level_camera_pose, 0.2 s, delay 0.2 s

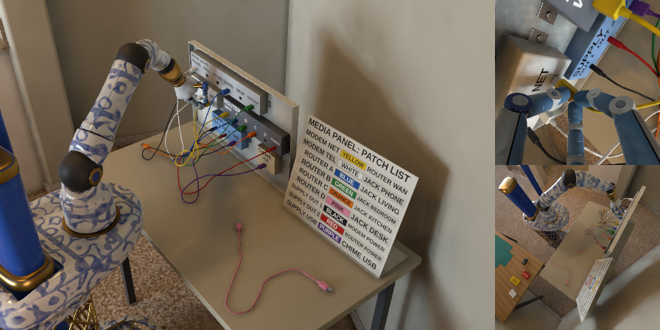R -168 1061 1781, 45 83 32, -66 55 -51, 5, tips 0 -18 146, 6 1 143, -7 1 143. Base. Camera 2030, 0 60 80, 100 0 0
R458765695545583532434555449005t500500500i500500500m500500500 B500500500

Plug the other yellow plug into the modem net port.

R461764698545583532434556449005t500499501i488497493m513497492
